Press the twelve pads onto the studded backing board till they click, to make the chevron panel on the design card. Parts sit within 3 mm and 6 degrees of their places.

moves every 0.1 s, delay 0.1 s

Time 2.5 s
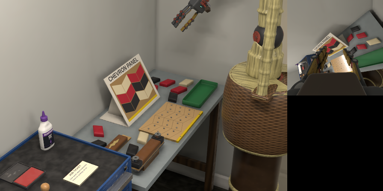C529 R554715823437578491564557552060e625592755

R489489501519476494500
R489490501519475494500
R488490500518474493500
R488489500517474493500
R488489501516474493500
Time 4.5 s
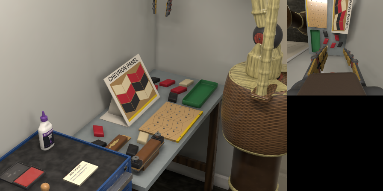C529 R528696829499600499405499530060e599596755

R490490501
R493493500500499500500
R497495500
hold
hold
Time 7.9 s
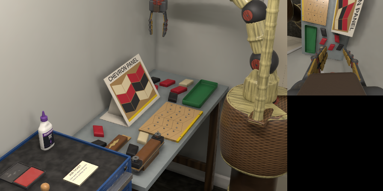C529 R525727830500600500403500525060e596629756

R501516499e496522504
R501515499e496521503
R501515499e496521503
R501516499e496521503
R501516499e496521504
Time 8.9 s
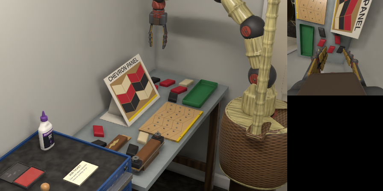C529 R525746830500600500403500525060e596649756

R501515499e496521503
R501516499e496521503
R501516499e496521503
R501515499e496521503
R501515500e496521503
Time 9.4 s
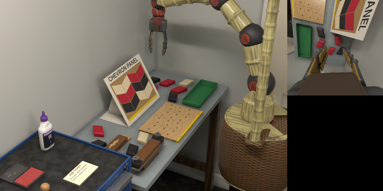C529 R525755830500600500403500525060e596656756

R501515500e496520503
R501514499e496519503
R501515499e496519503
R501514499e496519503
R501514499e496519503
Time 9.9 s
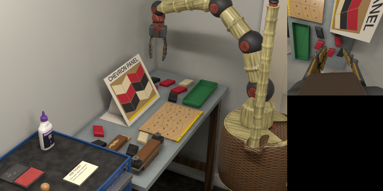C529 R525763830500600500403500525060e596665756

R501512499e496519503
R501513499e496519503
R500514499e496519503
R500515499e496519503
R501515499e496519503
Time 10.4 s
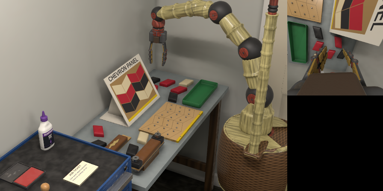C529 R525771830500600500403500525060e596673756

R501513500e496519503
R501512500e496519503
R501513499e496519503
R501515499e496519503
R501514499e496519503
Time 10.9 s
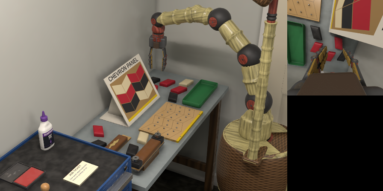C529 R525779830500600500403500525060e596681756

R501514499e496519503
R501513499e496519503
R501513499e496519503
R501511499e497518503
R501509499e497517502
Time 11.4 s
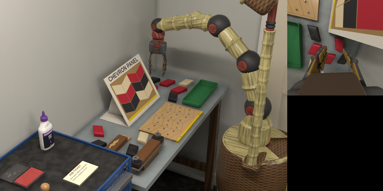C529 R525787830500600500403500525060e596689756

R500505500e497514502
hold
Re497505502
hold
hold
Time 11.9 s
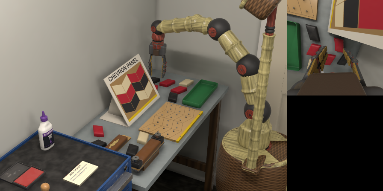C529 R525790830500600500403500525060e596694756

R501499499
hold
R495501503
R488503507
R485509508
R488515507
R493519504
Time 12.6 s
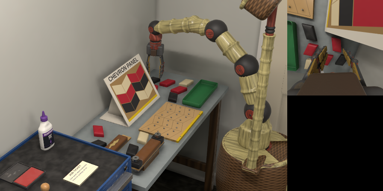C529 R521792832500600500403500525060e593697759

R497520501501499500500
R499518500
R500515500
R501509500
R501504499
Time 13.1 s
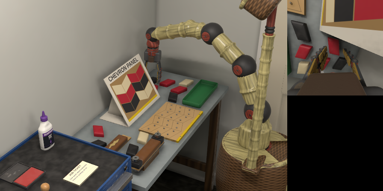C529 R519803834501600500403501525060e589702762

hold
hold
hold
R503507500499499501500
R506516500499498501500
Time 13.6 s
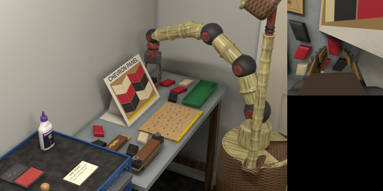C529 R519804834500600500403500524060e589702761

R506520500
R502516500
R501512499
R501508499
R501503499
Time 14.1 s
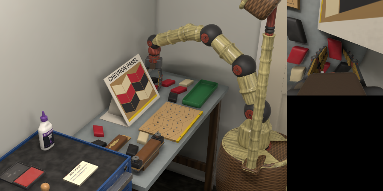C529 R520813834500600499403500523060e589704763

hold
hold
R500498500500500500477
hold
hold
hold
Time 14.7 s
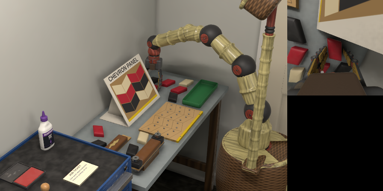C529 R520814834500600499403500523059e589705764

hold
hold
R501498499
hold
hold
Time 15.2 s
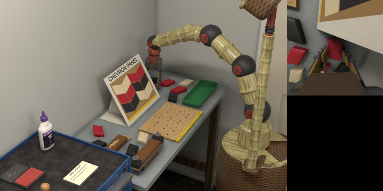C529 R520814834500600499403500523048e589705764

hold
hold
hold
R501487499
R502474498
R507461496
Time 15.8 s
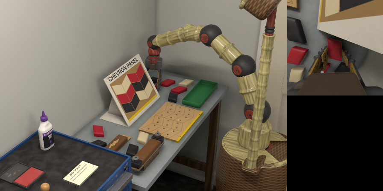C529 R520812834500600499403500523048e589704763

R515458493500499500500
R527465489
R538478482500499499500
R539490472500499499500
R532495463
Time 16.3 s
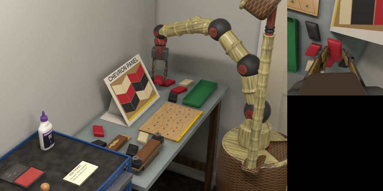C529 R531796829499600500402499522048e599693755

R522499455500499499500
R513500450
R506499448
R503499448499499500500
R502500448
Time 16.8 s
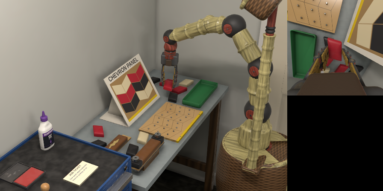C529 R541795803500600501402500520048e612682735

R503502449499499500500
R502507455499499500500
R501511463
R501515476499499500500
R501515488499499500500
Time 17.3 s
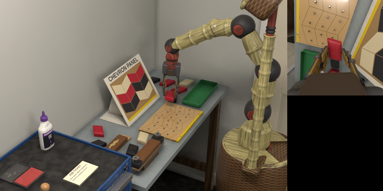C529 R541799780500600501402500519048e617680725

R501511496
R501507499
R501504499
R501503500
R501501500
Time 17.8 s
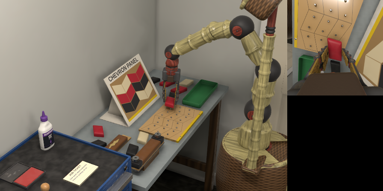C529 R541804778500600500402500518048e616681726

R501501500
hold
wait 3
R501498501
hold
R501498501
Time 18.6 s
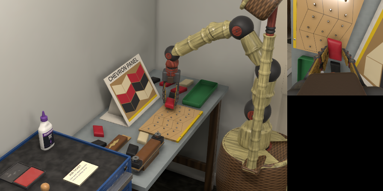C529 R541805778500600500402500518048e615681726

hold
hold
R504502501499500500500
R507504502
R506504502
R503502501500500499500
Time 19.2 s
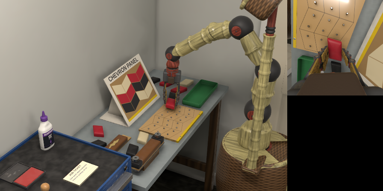C529 R543807779500600499402500518048e615681727

R502505500
R501509500
R501512500
R501512500
R502512501
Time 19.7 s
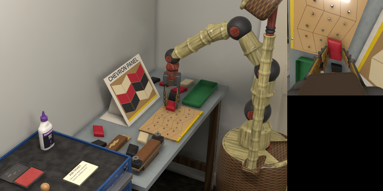C529 R543810779500600499402501518048e614682728

R501514501
R501515501
hold
hold
R502508501
R502501501
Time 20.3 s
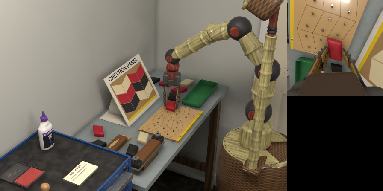C529 R543810779501600499402501518048e613682729

R502498501
R502496501
hold
hold
hold
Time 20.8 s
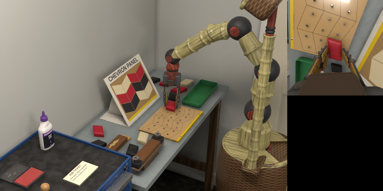C529 R543810779501600499402501518048e614682728

R501498501500499500510
R501498501500499500508
hold
hold
hold
R502499500500500500500
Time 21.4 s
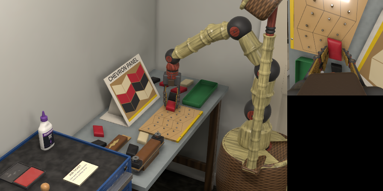C529 R543810779501600499402501518052e614682728

hold
hold
hold
R501493503500503501500
R502488506501507502529
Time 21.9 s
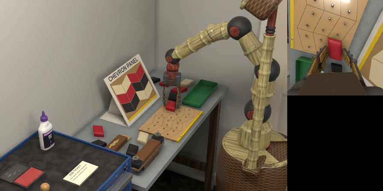C529 R543810779501600499402501518056e614682728

R502485508502516504500
R503486508502525506500
R503487509502529508500
R503488511502529508500
R502489512501529508500
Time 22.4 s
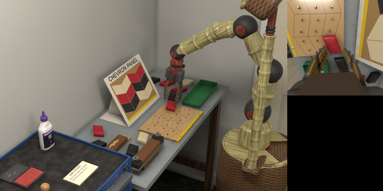C529 R544804783492600504416491553064e620680725

R502491512500529509500
R503492513499529510500
R504494514498529510500
R504495514498528510500
R503497514497528510500
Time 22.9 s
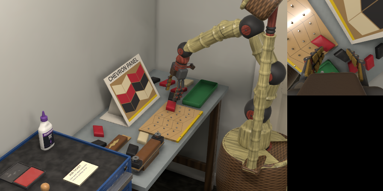C529 R545800790480597511458481589085e626679722

R503497514496528510500
R504499515496528511500
R504499515496527512500
R504499514495527512500
R503499514494527512500
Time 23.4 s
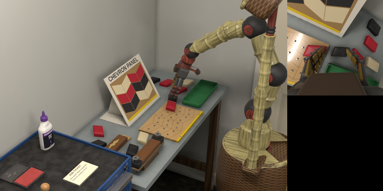C529 R546800799467592519517486598085e629679721

R503501514493525512500
R503503514494520510500
R503503512496515507500
R502502508498508504500
R502501503500503502500
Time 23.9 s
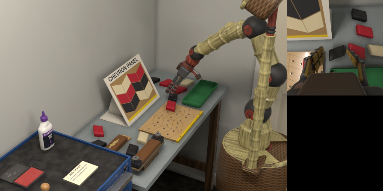C529 R547802805460589523549500587085e630680723

hold
hold
R501498500500500500500
hold
R501500500
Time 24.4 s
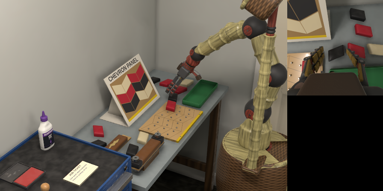C529 R547802805459588523550500587085e630680723

R502508501500499500500
R504516502
R502519502
R500517501
R499512501
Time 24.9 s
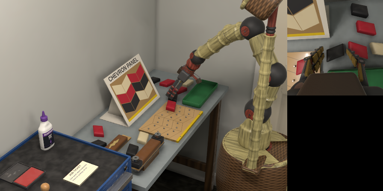C529 R548809806459588523549500587085e628682726

R500508500
R500503500500500500500
hold
hold
R501498500500500500477
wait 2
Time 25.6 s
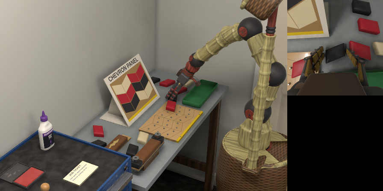C529 R547813806459589522549500587085e626683728

hold
hold
hold
hold
R501499499
hold
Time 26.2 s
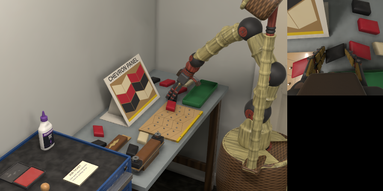C529 R547813806459589523549500587074e626683728

hold
hold
hold
hold
R503489495
